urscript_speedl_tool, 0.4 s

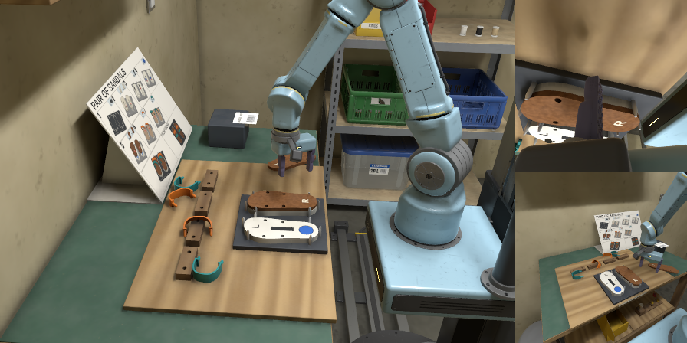R 75 645 1074, -1 100 -7, 90 4 43, 70. Camera 718, 1 52 86, 100 -2 0

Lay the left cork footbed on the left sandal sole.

speedl(in_tool([0.163, 0.036, -0.003, 0.02, -0.10, 1.38]), a=5)
rq_move(6)
